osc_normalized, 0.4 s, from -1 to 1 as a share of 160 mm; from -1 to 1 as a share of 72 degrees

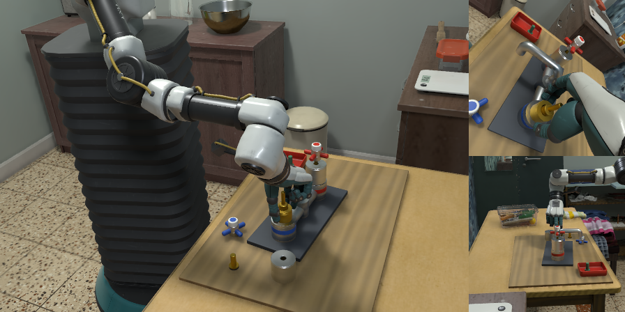R 455 -456 88, 0 0 -100, 43 90 0, 42, tips 15 18 125, 24 75 125, 6 75 126, -10 40 66, -21 39 60. Base. Camera 512 -1253 682, -16 85 -50, 99 15 -7

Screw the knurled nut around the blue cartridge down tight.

[0.001, 0.006, -0.001, 0.002, 0.001, 0.137, 0.13, 0.000, 0.000, 0.000, 0.000, 0.000, 0.000, 0.000, 0.000, 0.000, 0.000, 0.000, 0.000, 0.000, 0.000, 0.000, 0.000, 0.000, 0.000]
